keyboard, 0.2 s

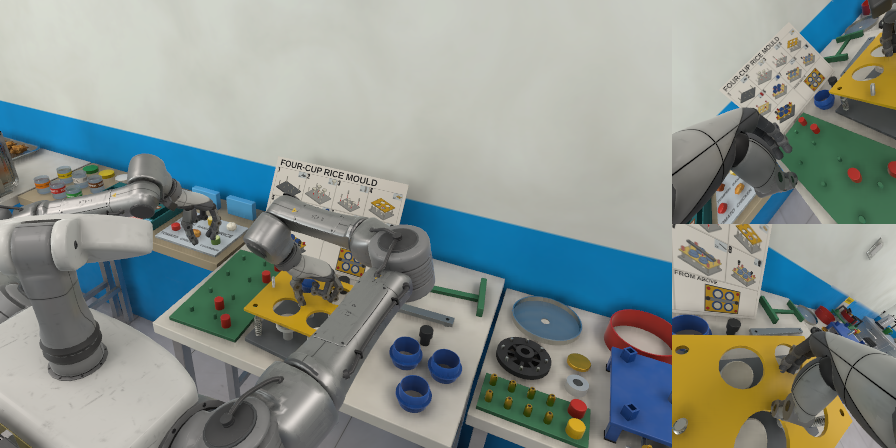R -32 774 921, 0 100 0, 96 0 27, 43, tips 14 22 134, 25 78 135, 8 84 135, -11 47 60. L -324 703 1077, 0 100 0, -71 0 -70, 28, tips 15 -28 134, 25 -73 136, 6 -72 135, -11 -43 71. Base. Camera 893, 1 52 85, 100 -3 0

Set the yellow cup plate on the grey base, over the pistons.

R> f1 e2 x15
